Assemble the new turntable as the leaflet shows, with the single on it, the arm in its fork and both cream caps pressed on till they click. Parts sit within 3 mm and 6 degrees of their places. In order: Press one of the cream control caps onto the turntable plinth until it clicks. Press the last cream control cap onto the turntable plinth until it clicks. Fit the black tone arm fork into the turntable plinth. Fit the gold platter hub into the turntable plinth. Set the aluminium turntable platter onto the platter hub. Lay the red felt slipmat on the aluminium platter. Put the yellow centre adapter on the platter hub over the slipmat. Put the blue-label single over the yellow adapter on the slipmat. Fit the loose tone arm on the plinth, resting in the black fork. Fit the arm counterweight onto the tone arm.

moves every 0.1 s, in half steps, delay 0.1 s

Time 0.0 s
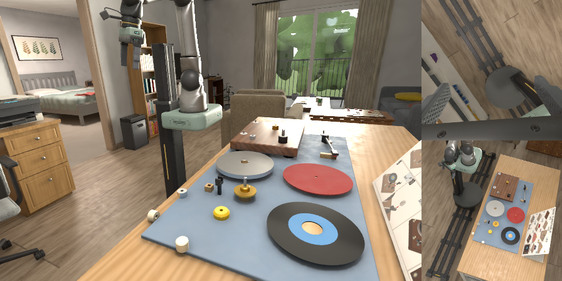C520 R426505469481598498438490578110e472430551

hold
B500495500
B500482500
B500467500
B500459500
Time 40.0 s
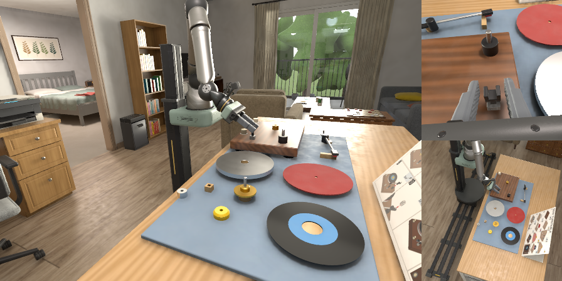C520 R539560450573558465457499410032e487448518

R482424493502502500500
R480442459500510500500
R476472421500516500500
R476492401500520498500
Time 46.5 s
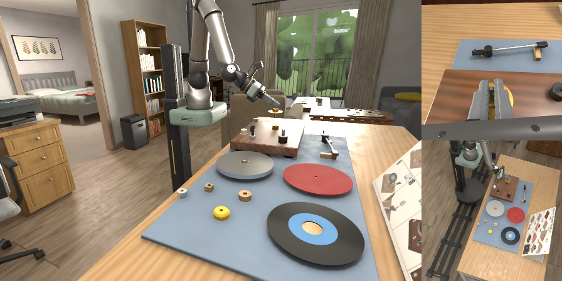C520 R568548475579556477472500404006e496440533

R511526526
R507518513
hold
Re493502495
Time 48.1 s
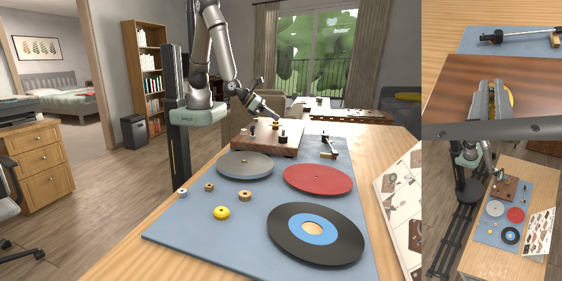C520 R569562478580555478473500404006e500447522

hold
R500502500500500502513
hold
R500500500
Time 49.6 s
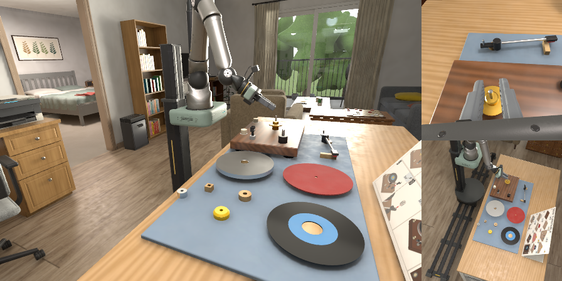C520 R563546478580556476473497404028e493438537

R461494467470498514500
R456498462468500513511
R453500460466500513500
R451500461466500515511
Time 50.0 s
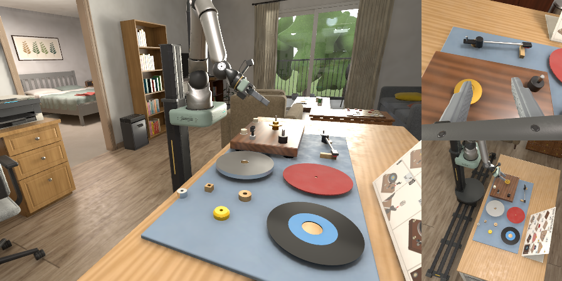C520 R554545470574556464475473407051e492437539

R451500461466500515500
R451498461466500515511
R451498461466500515500
R453498460466500515511
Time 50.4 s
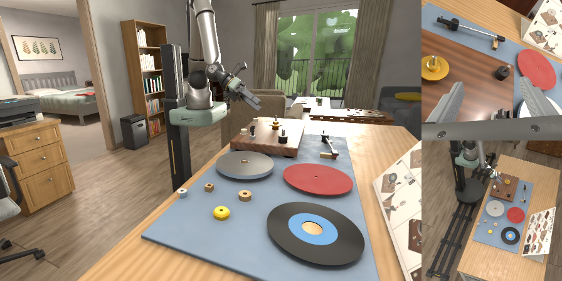C520 R543544462568553450480447418073e491437538

R456500462466500515500
R456502466466500513511
R459500467466500513500
R461502467466500515511e496514472
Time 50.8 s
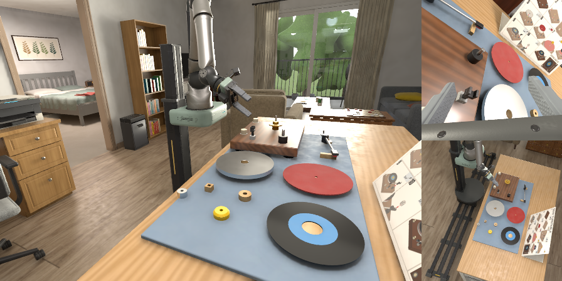C520 R533544454563545437488426434095e492439534

R464502471466500515500
R464504471466500515504
R454512462466498515500
R440524453468498513500
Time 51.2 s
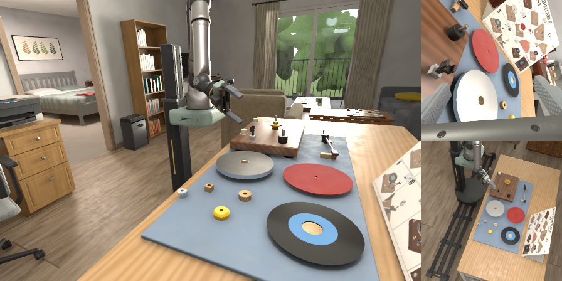C520 R524545447559534427498410456110e492444525

R440540453468500513500
R449552459468500513500
R463552469474500511500
R477544476481500508500
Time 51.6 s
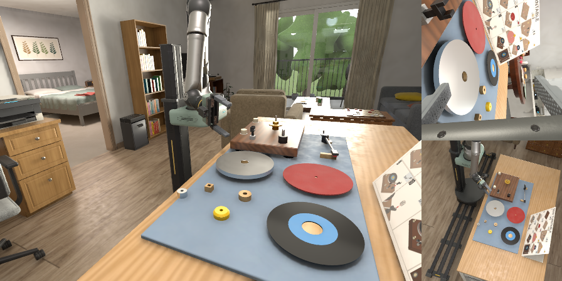C520 R512555437557522420507403479110e491458507

R491540484489500504500
R497540484
R498524492
R500508498
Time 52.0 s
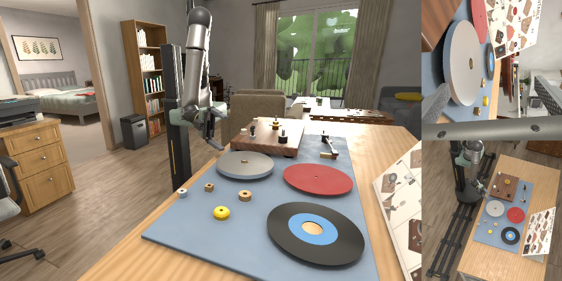C520 R510563433556517419510402486110e491466500

hold
hold
R505510495500500498500
R510522488
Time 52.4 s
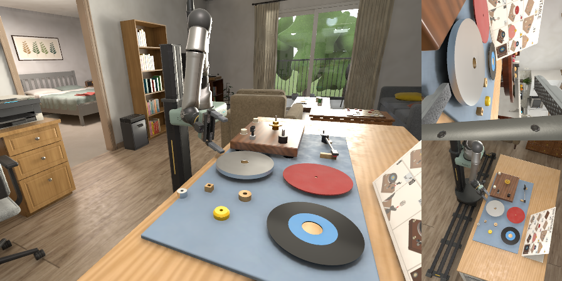C520 R510564433556517419510402486110e492467499

R513522483
R515514481
R518508476
R519504474
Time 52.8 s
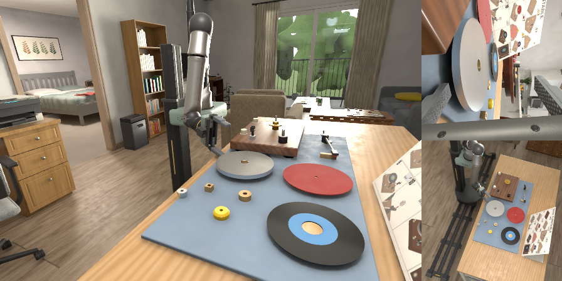C520 R513568429556517419509401486110e493471496

R517500474
R515500475
R511500484
R506500491500500500482
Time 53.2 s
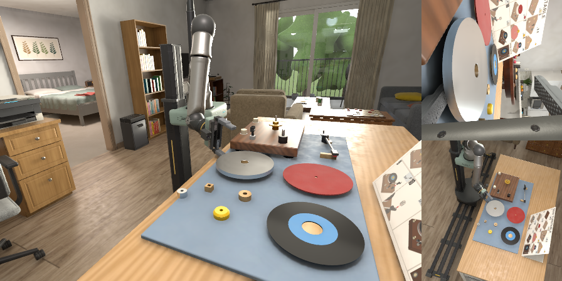C520 R516568424556517419509401486110e495472496

R507502493500500502500
R505502495502500502468
R502502498507500503500
R500504498507500505476
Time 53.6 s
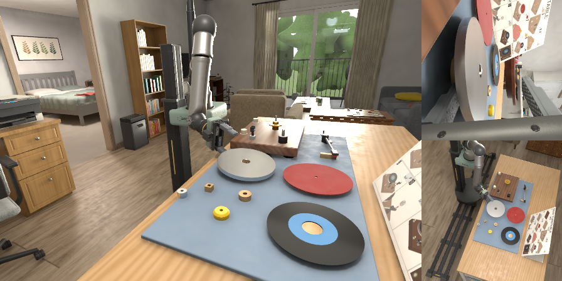C520 R517569422556520420511402483070e496471496

R500504498507500505500
R502506498507502505474
R502504498507502505500
R500504500507500505500
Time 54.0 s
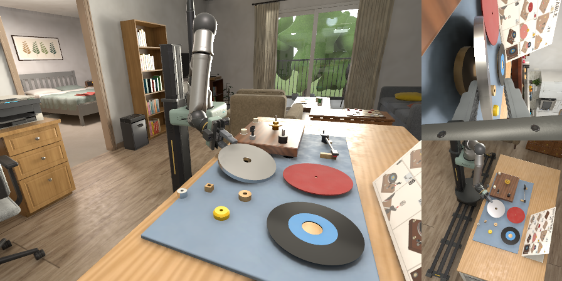C520 R518570422554526420514403478020e497470498

R500500500505500503500
hold
hold
R500498500500500500480
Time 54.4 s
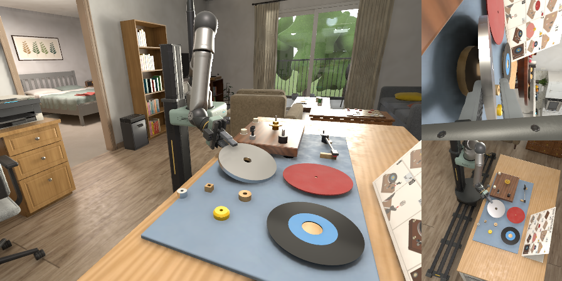C520 R518571422554529421516404475020e497469498

hold
hold
R500496500
hold
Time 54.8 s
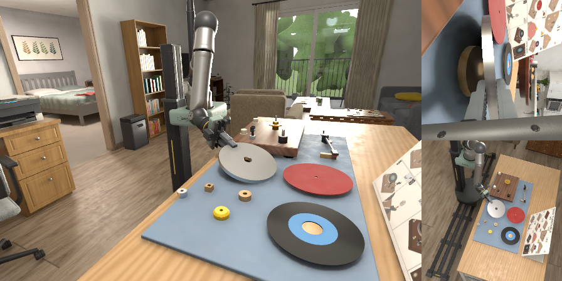C520 R518571422554531421517405475012e497468499

hold
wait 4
R500480500491498494500
R502462502484498489500e483498497
R505442503476498482500
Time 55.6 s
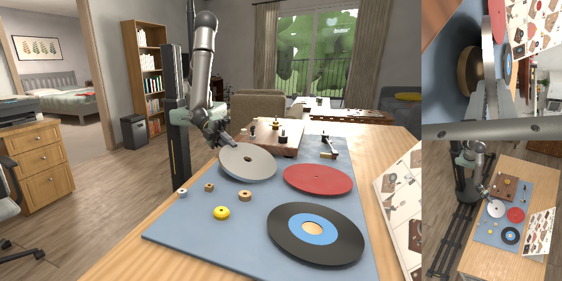C520 R518569422555527421515404477012e496468499

R513428512474496481500
R531424533481486485500
R551428553490474492500
R560450567493468493500
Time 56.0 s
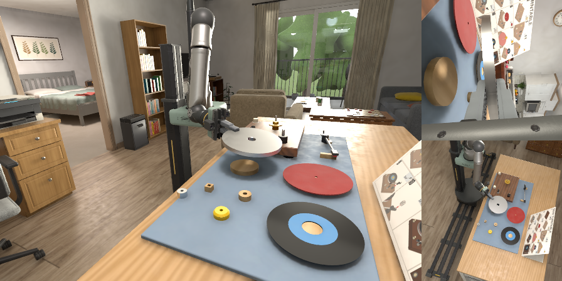C520 R523554427563511423507401491012e494461504

R562472575493466493500
R558490588495468493500
R556492599494468491500
R551496604496468491500
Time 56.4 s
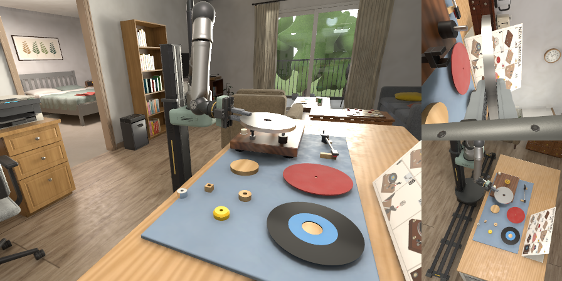C520 R536549445581507442505400495012e496459507

R546498607496466493500
R542498608495468493500
R537498605495470493500
R530500588496474493500
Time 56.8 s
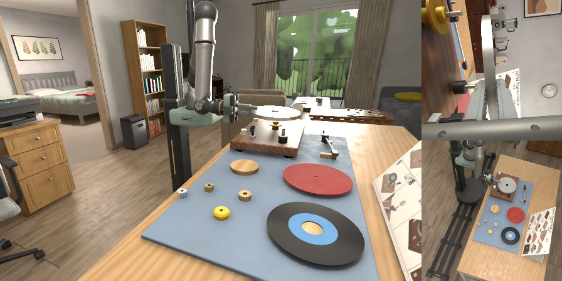C520 R546549469593504464503400498012e498458508

R523506565498478492500
R515518544499488494500
R510526529
R505516517
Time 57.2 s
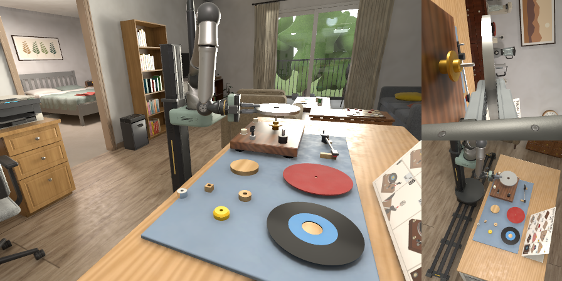C520 R550552482597502477502400499012e501462505

R503504505499500494500
hold
hold
R498496502499500494500
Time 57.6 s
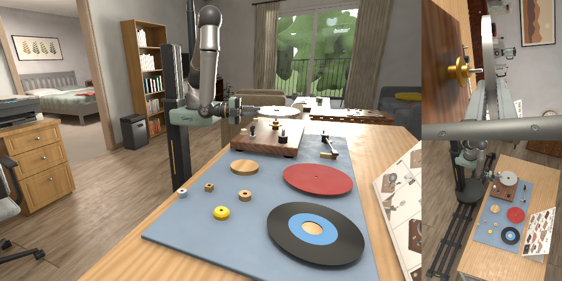C520 R551554483597502476501400499012e501463504

R498496502498500492500
R500502500498498492500
R500510500498498492500
R498518500498500492500
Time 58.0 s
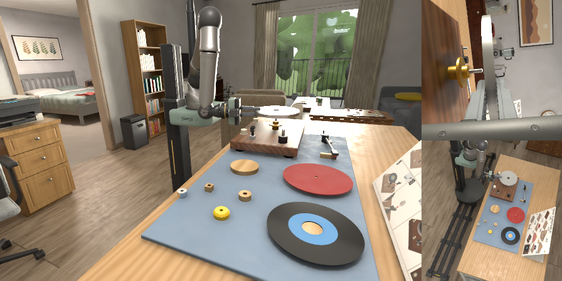C520 R551555483597500477500400499012e501466502

R498526500
R500528500
R500524500
R500518500
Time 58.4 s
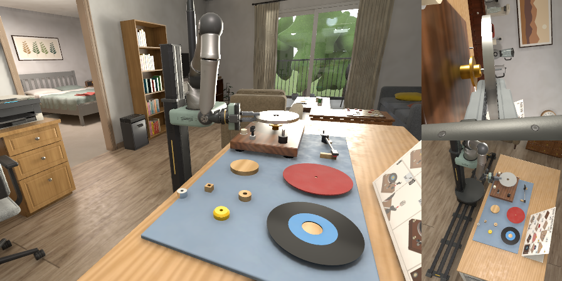C520 R551561483597499477498400499012e502473497

R500512500
R500508500
R500508502
R500506502
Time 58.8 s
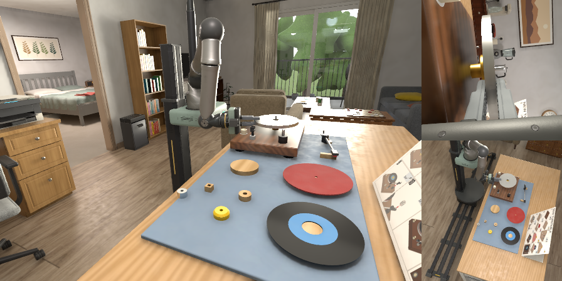C520 R551565483597499477498400500012e503476495

hold
hold
hold
R500498500500498500510
